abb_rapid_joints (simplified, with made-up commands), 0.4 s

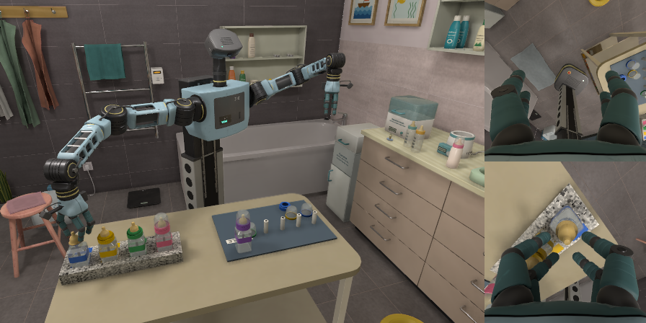R joints 69 107 -89 58 -74 77 -68, 186 -756 147, 0 0 -100, -95 -30 0, 44, tips 19 -29 131, 19 31 131, -19 20 131, -19 -18 132. L joints 130 70 -106 99 -73 110 -29, 428 363 369, 0 0 -100, 52 -86 0, 112, tips 19 66 131, 19 -66 131, -19 -66 131, -19 66 131. Torso joints 721. Base. Camera 1104 -968 757, -62 66 -42, 73 69 0
T_ROB_R: MoveAbsJ [69.3,107.3,-89.5,58.0,-74.4,77.2,-68.4], v10, fine, tool0;
T_ROB_R: g_MoveTo 43.7;
T_ROB_R: Set_thumb [18.5,-28.6,131.2];
T_ROB_R: Set_index [18.6,31.3,131.1];
T_ROB_R: Set_middle [-18.6,19.7,131.5];
T_ROB_R: Set_ring [-18.6,-18.0,131.6];
T_ROB_L: MoveAbsJ [129.8,69.7,-105.6,98.8,-72.9,109.5,-28.8], v10, fine, tool0;
T_ROB_L: g_MoveTo 111.7;
T_ROB_L: Set_thumb [18.6,66.1,131.0];
T_ROB_L: Set_index [18.6,-66.1,131.1];
T_ROB_L: Set_middle [-18.6,-66.1,131.0];
T_ROB_L: Set_ring [-18.6,66.1,131.0];
Set_torso [720.6];
Set_base [0.0,0.0,0.0];

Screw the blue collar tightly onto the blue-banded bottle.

T_ROB_R: MoveAbsJ [68.0,113.3,-77.4,68.5,-79.1,86.0,-62.9], v150, fine, tool0;
T_ROB_R: g_MoveTo 48.5;
T_ROB_R: Set_thumb [18.5,-33.1,131.0];
T_ROB_R: Set_index [18.6,32.1,131.1];
T_ROB_R: Set_middle [-18.6,31.6,130.9];
T_ROB_R: Set_ring [-18.6,-31.7,130.9];
T_ROB_L: MoveAbsJ [129.8,69.8,-105.6,98.9,-73.0,109.5,-28.8], v10, fine, tool0;
Set_base [0.0,0.1,0.0];
